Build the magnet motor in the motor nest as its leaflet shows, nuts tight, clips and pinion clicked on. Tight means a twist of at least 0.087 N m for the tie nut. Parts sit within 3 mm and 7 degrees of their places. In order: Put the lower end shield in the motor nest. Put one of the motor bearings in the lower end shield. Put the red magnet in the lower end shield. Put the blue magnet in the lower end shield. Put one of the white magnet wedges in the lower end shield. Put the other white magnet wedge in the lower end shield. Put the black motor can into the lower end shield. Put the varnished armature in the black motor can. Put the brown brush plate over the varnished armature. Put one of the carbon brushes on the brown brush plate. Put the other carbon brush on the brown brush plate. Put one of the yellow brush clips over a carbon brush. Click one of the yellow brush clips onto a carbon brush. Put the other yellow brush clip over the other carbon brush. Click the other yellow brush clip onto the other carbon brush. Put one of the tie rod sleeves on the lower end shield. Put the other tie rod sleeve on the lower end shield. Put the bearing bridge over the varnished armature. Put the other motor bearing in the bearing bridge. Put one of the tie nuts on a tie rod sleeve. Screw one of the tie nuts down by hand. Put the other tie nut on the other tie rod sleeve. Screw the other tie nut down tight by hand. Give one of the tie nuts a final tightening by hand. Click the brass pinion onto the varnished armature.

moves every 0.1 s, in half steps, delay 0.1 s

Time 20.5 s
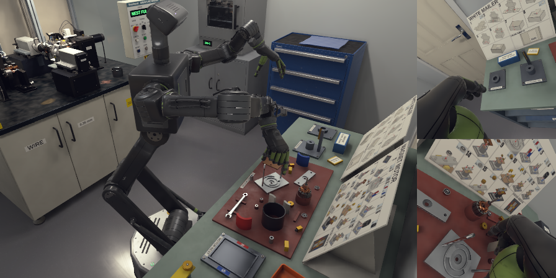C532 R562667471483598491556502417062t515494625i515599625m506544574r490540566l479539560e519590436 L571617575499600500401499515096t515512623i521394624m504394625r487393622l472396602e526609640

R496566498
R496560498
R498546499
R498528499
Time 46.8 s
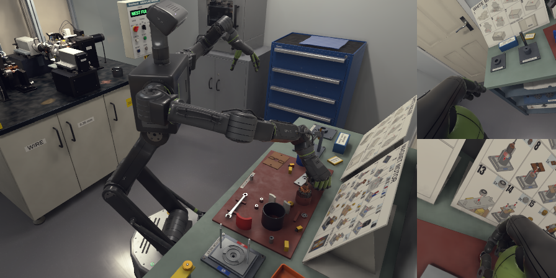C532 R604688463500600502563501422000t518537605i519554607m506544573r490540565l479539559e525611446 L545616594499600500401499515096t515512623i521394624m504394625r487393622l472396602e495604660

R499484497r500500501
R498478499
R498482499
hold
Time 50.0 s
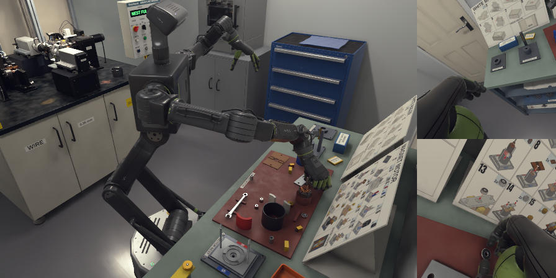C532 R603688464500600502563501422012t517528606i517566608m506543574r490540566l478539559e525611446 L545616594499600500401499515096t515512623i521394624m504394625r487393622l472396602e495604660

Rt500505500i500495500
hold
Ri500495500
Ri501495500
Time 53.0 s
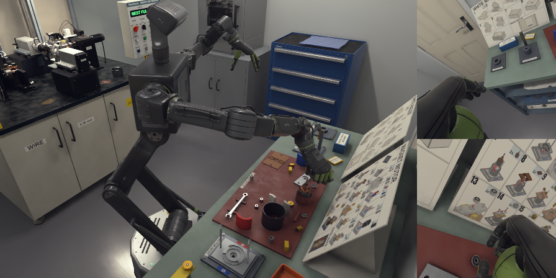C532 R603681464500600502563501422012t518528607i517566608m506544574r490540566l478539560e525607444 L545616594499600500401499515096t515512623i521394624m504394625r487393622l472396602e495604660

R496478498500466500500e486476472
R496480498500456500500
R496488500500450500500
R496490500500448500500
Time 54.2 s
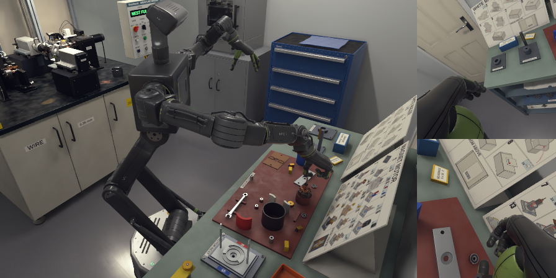C532 R602677465500600501600500497012t518528607i517566608m506544574r490540566l478539560e515604428 L545616594499600500401499515096t515512623i521394624m504394625r487393622l472396602e494604660

hold
hold
hold
R496516498
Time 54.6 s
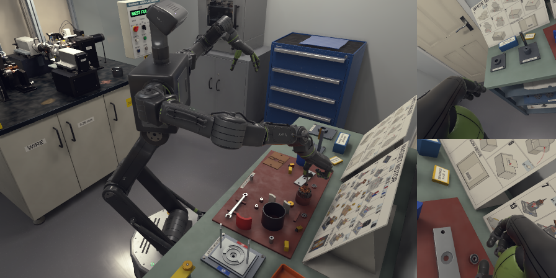C532 R602677465501600502600499498012t518528607i517566608m506544574r490540566l478539560e515604428 L545616594499600500401499515096t515512623i521394624m504394625r487393622l472396602e494604660

R497534497
R499540497499500502500
R498536499
R498526499
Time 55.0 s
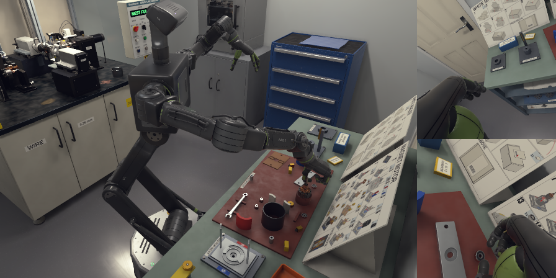C532 R602684465500600501600500498012t518528607i517566608m506544574r490540566l478539560e516607429 L545616594499600500401499515096t515512623i521394624m504394625r487393622l472396602e494604660

R496516498
R498506499
hold
hold
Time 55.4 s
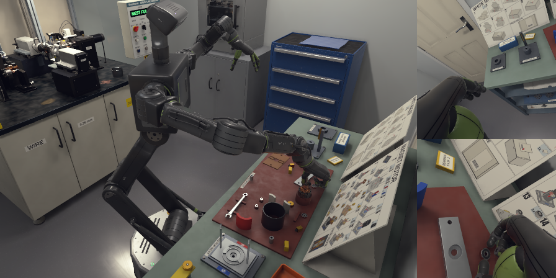C532 R602688465500600501600500498012t518528607i517566608m506544574r490540566l478539560e516610430 L544616594499600500401499515096t515512623i521394624m504394625r487393622l472396602e494604660

hold
Rt500505500i501495500
R496498498
Ri501495500
Rt500502500i500495500
Ri500495500
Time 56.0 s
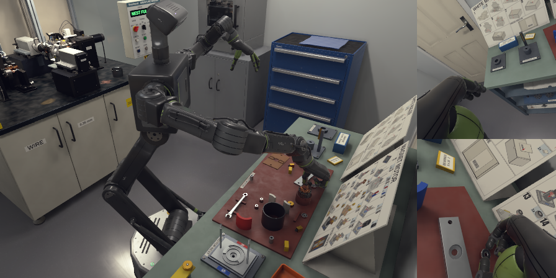C532 R602688465500600501600500498005t518532607i518561608m506544574r490540566l478539560e516610430 L545616594499600500401499515096t515512623i521394624m504394625r487393622l472396602e494604660

Rt500502500
Rt500503500
Rt500503500
Rt500499499i500499499
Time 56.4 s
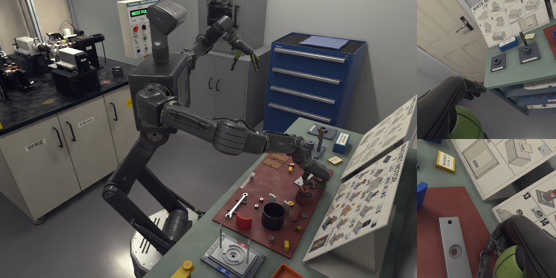C532 R602688465500600501600500498000t518535607i518557608m506544574r490540566l478539560e516610430 L545616594499600500401499515096t515512623i521394624m504394625r487393622l472396602e494604660

Rt500501498i501496498m500500499r500500499l501500499
Rt500503498i501495498m500500497r500500497l501500497
Ri501496498m500500497
Rt500499501i500502501m500500501r500500501l500500501
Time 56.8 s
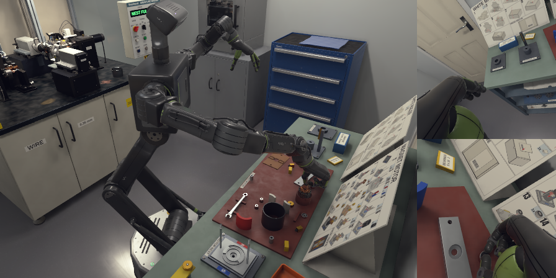C532 R602688465500600501600500498000t518537605i519554607m507544573r490540565l479539559e516610429 L545616594499600500401499515096t515512623i521394624m504394625r487393622l472396602e494604660

Rt500500502i499504502l500500502
R498494499
R498490499l500500501
R498484499e500488500
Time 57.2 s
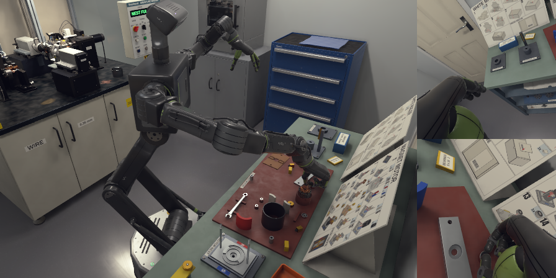C532 R602687465500600501600500498000t518537606i519556608m507543574r490540566l479539559e516610429 L545616594499600500401499515096t515512623i521394624m504394625r487393622l472396602e494604660

R498480499e500484500
R498480499
hold
hold
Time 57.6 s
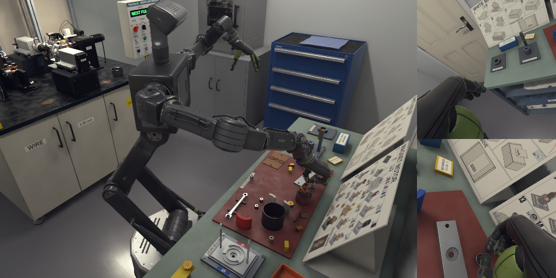C532 R602684465500600501600500498000t518538607i519556608m507544574r490540566l479539560e516607429 L545616594499600500401499515096t515512623i521394624m504394625r487393622l472396602e494604660

hold
R498484499t500490500i499510500
R498472499
R498476499
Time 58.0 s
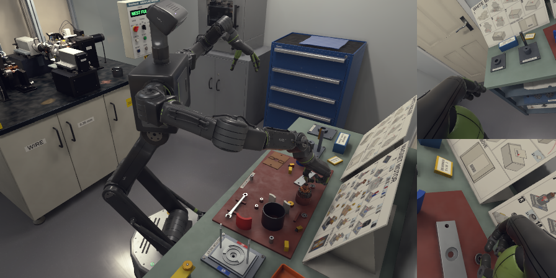C532 R602683465500600501600500498000t518536607i518558608m507544574r490540566l479539560e516607429 L545616594499600500401499515096t515512623i521394624m504394625r487393622l472396602e494604660

R497490497
hold
hold
R496486498501490498500
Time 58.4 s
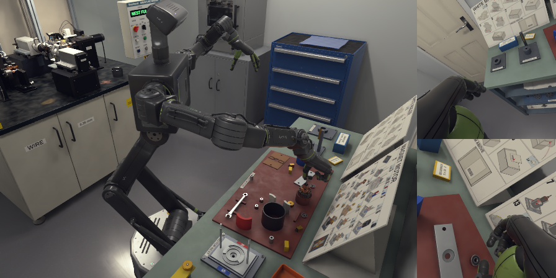C532 R602680465500600501600500498012t518528607i518566608m507544574r490540566l479539560e515605428 L544616594499600500401499515096t515512623i521394624m504394625r487393622l472396602e494604660

R494478500503480499500
R492482499502476501500
R492496499500478500500
R496500498501486498500
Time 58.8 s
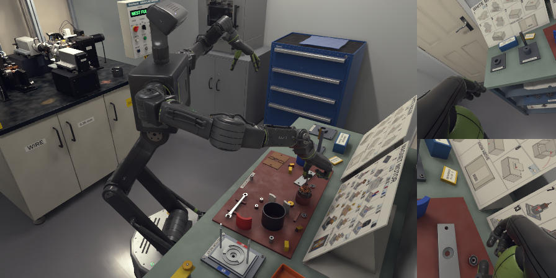C532 R601677465500600502600499509012t518528607i518566608m507544574r490540566l479539560e514605426 L544616594499600500401499515096t515512623i521394624m504394625r487393622l472396602e494604660

hold
L498498499
hold
hold
R496498498
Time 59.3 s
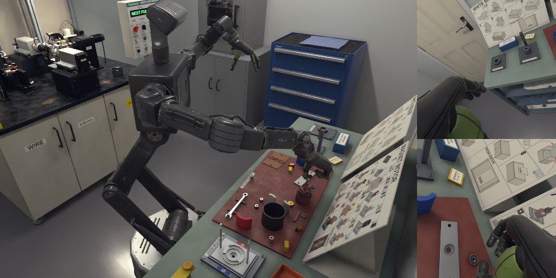C532 R601677465501600502599499515012t518528607i518566608m507544574r490540566l479539560e513605425 L545616594499600500401499515096t515512623i521394624m504394625r487393622l472396602e494604660

R496508498
R496524498499500502500
R497536501
R498538499e507518509
R496532498e507512509
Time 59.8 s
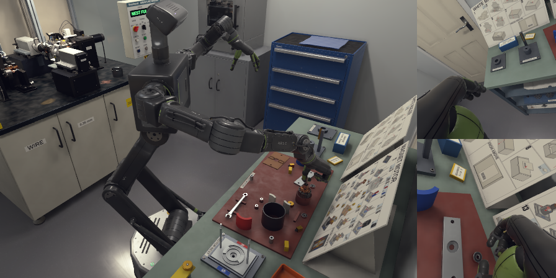C532 R601682465500600502599500515012t518528607i518566608m507544574r490540566l479539560e514608426 L545616594499600500401499515096t515512623i521394624m504394625r487393622l472396602e494604660

R498522499
R500510500
hold
hold
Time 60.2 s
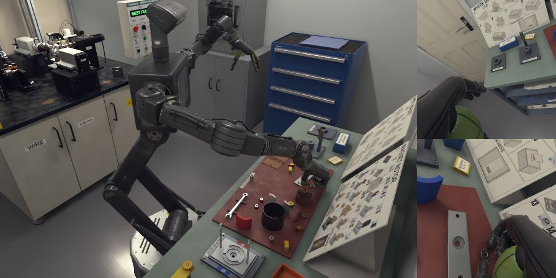C532 R601688465500600502599500515012t518528607i518566608m507544574r490540566l479539560e515610428 L545616594499600500401499515096t515512623i521394624m504394625r487393622l472396602e494603660

hold
hold
R496498498t500505500i501495500
hold
Ri501495500
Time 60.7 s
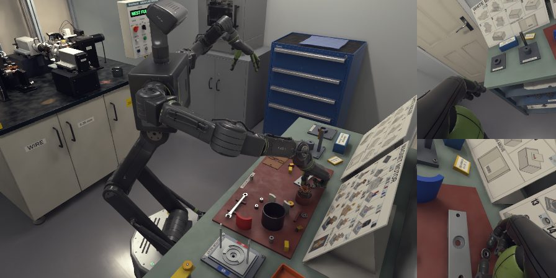C532 R601688464500600502599500515008t518530607i518564608m507544574r490540566l479539560e515610428 L545616594499600500401499515096t515512623i521394624m504394625r487393622l472396602e494603660

Ri500495500
Rt500498499i500499499
Rt500501498i500497498m500500498r500500498l500500498
R498498499t500503497m500500497r500500497l501500497
